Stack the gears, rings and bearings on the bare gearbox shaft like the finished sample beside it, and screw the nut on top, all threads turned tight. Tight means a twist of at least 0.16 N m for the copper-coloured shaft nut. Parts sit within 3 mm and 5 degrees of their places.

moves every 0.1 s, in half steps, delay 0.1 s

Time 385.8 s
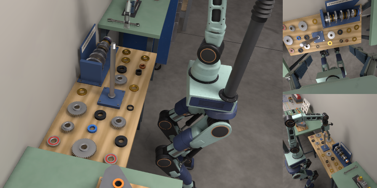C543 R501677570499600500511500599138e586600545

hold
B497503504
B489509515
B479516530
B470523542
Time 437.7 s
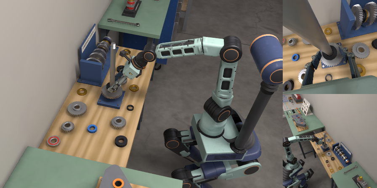C543 R488751540441581509515500599073e612673520

R551478533500506500500
R550484557500510500500e549502532
R542492578501514498495e533502525
R526500593501518498500
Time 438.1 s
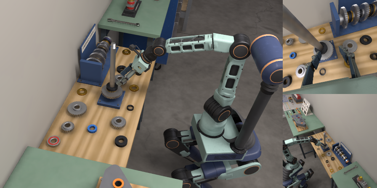C543 R500746552442580513522500598073e625673527

R514508600501522498500
R508512604500526500500
R503512599500526500500
R501514600500528500500
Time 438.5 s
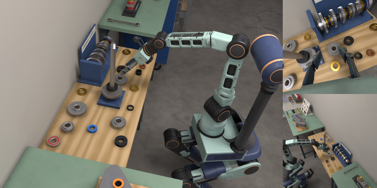C543 R502748572445581522537500593068e622673526

R499514604502530501500
R498514601502528501500
R497514603503528499500
R497514603503528499500
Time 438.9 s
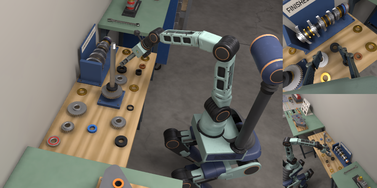C543 R502751597452581534558500582068e603674520

R495516602502530501500
R497516598500528500500
R496516596500524500500
R496518600502524501500
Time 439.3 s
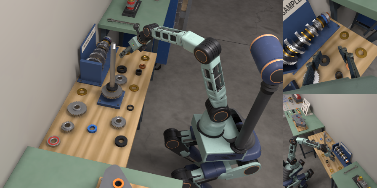C543 R501755616460581542572500570068e589679522

R497520598502522501500e428542534
R495518589502518501500
R497516581502514501500
R497516567502510501500
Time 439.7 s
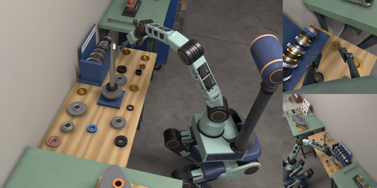C543 R501759638466581547582500558068e573688530

R498514550
R499514535502502501500
R499510520
hold
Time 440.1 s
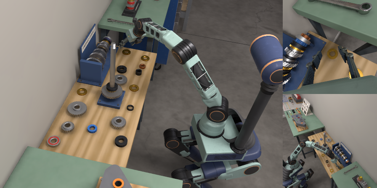C543 R501763648468581549584500555068e568693538

hold
hold
hold
R502518501
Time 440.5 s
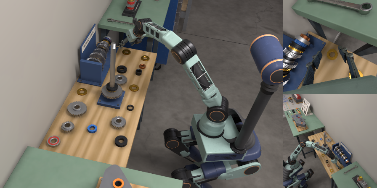C543 R500763648468581549584500555068e567694538

R503536504
R501542503
R502534501
R502528501
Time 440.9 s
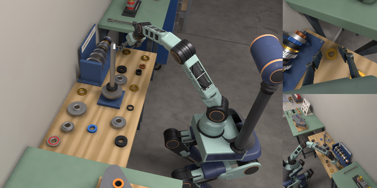C543 R501770648468581549584500555068e567694539

R500520500
R498510499
hold
hold
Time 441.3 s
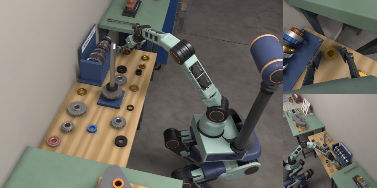C543 R501774648468581549584500555068e566695540

R500498500500500500474
hold
hold
hold
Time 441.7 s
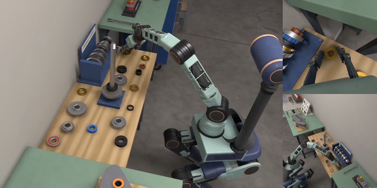C543 R501773648468581549584500555050e566695540

hold
hold
R501494498500500500492
R499482493
R497468483500498500500
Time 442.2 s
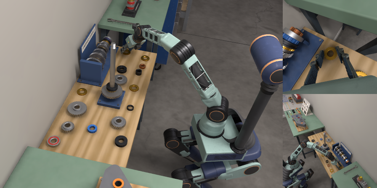C543 R501773648468581549584500555049e566695539

R493456472500496500500
R490442460500492500500
R489432448500490500500
R487426438500488500500
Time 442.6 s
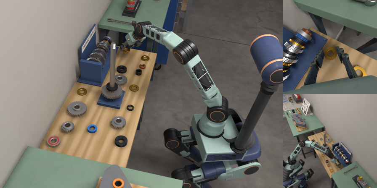C543 R499764642466581548582500557049e569691535

R484424432500486500500e534470461
R483422430500482500500e537472465
R482424427500480500500
R484424428500480500500
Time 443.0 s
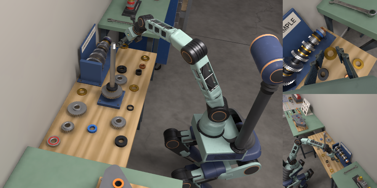C543 R496745626460581544574500568049e580683526

R484424428500480500500
R484426428498480499500
R483424425498478499500
R482426427500476500500
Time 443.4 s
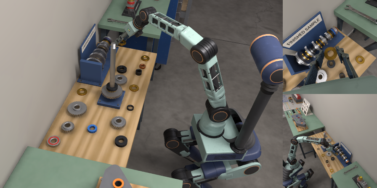C543 R492728610454581537562499578049e588679522

R482428427499476502500
R483426425499478502500
R484426423500478500500
R484430423500478500500
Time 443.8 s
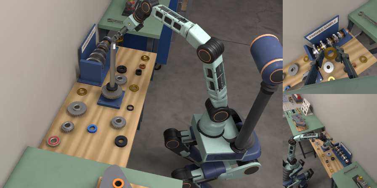C543 R489714595449580530550500587049e592677522

R486430422498478499500
R487430421498478499500
R487432421499480502500
R488436419499480502500
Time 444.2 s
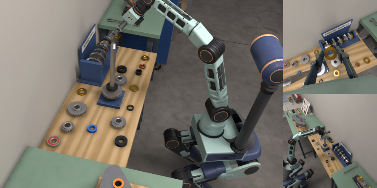C543 R486698578445581521535499594049e592677521

R491436413500482500500
R495450413500484500500
R501460410500486500500
R509472418497488501500
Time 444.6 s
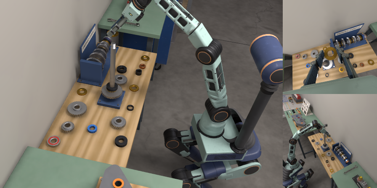C543 R484685559443581514522499598049e590678520

R510486429497492501500
R511498445500494500500
R508504460
R505504476
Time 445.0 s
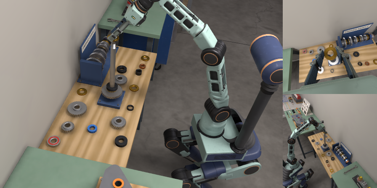C543 R486681542442581510515499599049e596676516

R502502492498500499500
hold
hold
hold
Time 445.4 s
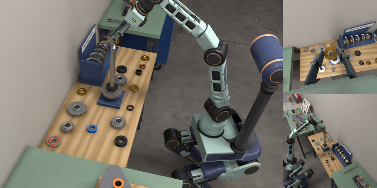C543 R486682540442581509515500599049e597676516

R501508498
R501518498
R501522498
R502524501
